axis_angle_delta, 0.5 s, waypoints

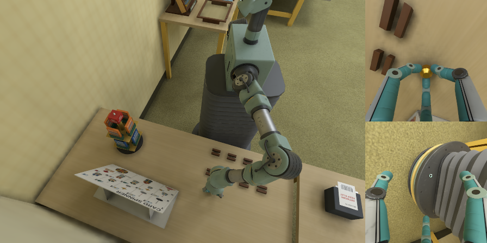R -79 -313 407, -12 48 -87, 42 82 39, 142, tips 0 -82 147, 71 41 147, -71 41 147. L 141 567 764, 0 0 -100, -71 70 0, 22, tips 0 19 146, 16 -9 146, -17 -10 146. Base. Camera 270 813 1820, 5 -53 -85, -100 -7 -1

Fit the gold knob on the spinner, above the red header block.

right position: 0.0 0.0 0.0; middle: 0.0 0.0 0.0
left position: 8.4 -5.0 5.2; rotation: -0.01 -0.04 1.00 4.3; gripper: 0.7; thumb: 0.0 -0.8 -0.4; index: -1.0 0.5 -0.5; middle: 1.1 0.7 -0.6
base: 0.0 0.0 0.0
